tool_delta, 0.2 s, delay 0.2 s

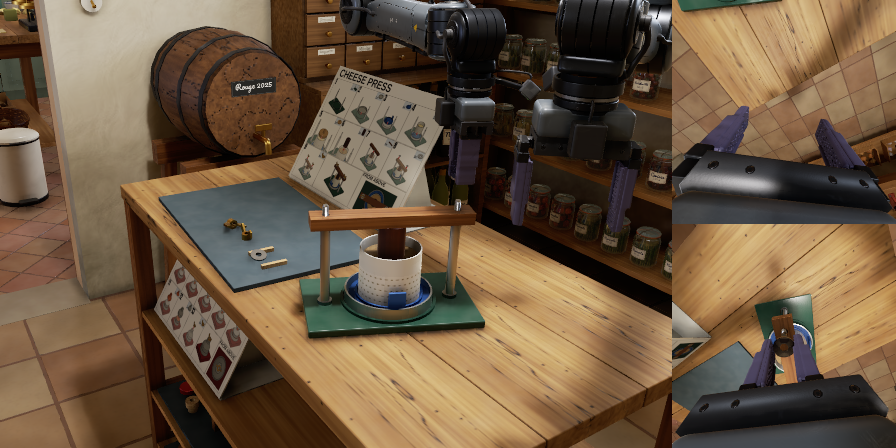R 199 345 991, -1 100 0, 13 1 -99, 28. L 259 288 692, 0 100 0, 99 0 -14, 94. Base. Camera 1399, 1 40 92, 100 -1 0

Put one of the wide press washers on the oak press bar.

R500499522500500500489 L500500500 B500500500
